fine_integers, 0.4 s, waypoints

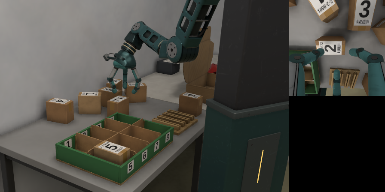R 469 108 924, 1 0 -100, 7 -100 0, 71, tips 0 -44 152, 38 22 152, -38 22 152. Base. Camera -705 644 1333, 83 -45 -32, -46 -89 4
46940,10807,92391,31381,1059,93,7102,0,-4427,15230,3767,2175,15207,-3781,2183,15182,0,0,0

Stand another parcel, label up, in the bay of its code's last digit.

47217,10784,92242,31383,1060,14,7113,0,-4396,15234,3784,2212,15212,-3800,2221,15187,9411,-2,-3
